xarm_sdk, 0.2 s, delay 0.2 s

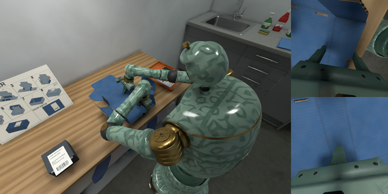R 633 21 817, 21 26 -94, 98 -5 20, 0. L 421 38 827, 8 -2 -100, -100 2 -8, 82. Base. Camera 31 428 1551, 46 -49 -74, -72 -69 1
right.set_servo_cartesian([633.5, 21.2, 816.9, 167.9, -15.3, 90.5])
right.set_gripper_position(0)
left.set_servo_cartesian([420.9, 38.1, 826.6, -175.5, -0.9, -91.4])
left.set_gripper_position(631)
base.move(0.0, 0.0, 0.0)

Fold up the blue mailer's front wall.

right.set_servo_cartesian([630.5, 21.4, 804.6, 169.3, -15.2, 90.1])
left.set_servo_cartesian([448.7, 39.6, 860.2, -172.0, -11.3, -92.2])
left.set_gripper_position(620)
base.move(0.1, 0.0, 0.0)
